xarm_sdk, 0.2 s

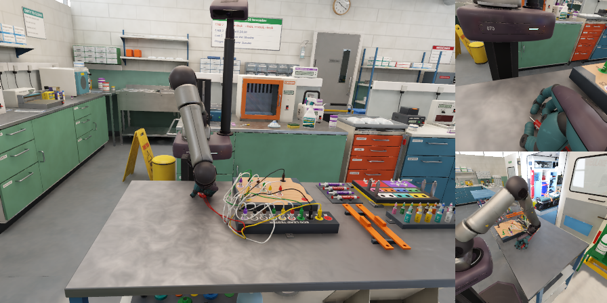R 365 18 -4, -33 -41 -85, -81 58 3, 7, tips 19 32 105, 19 63 108, 6 45 62, -11 43 56, -22 42 51. Base. Camera 1384 43 506, -95 9 -30, 7 100 5
arm.set_servo_cartesian([364.5, 17.6, -4.2, 177.8, -31.7, -124.4])
arm.set_gripper_position(65)
arm.move_thumb(18.8, 31.9, 104.9)
arm.move_index(18.8, 63.2, 107.6)
arm.move_middle(6.1, 45.2, 62.4)
arm.move_ring(-10.6, 42.9, 55.7)
arm.move_little(-22.2, 42.0, 50.8)
base.move(0.0, 0.0, 0.0)

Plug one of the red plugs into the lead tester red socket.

arm.set_servo_cartesian([366.4, 19.2, -5.7, 177.6, -31.0, -126.0])
arm.set_gripper_position(69)
arm.move_thumb(18.8, 31.6, 105.1)
arm.move_index(18.7, 63.0, 107.5)
arm.move_middle(6.1, 44.8, 63.2)
arm.move_ring(-10.8, 42.8, 56.0)
arm.move_little(-21.8, 42.0, 50.9)
base.move(0.0, -0.1, 0.0)
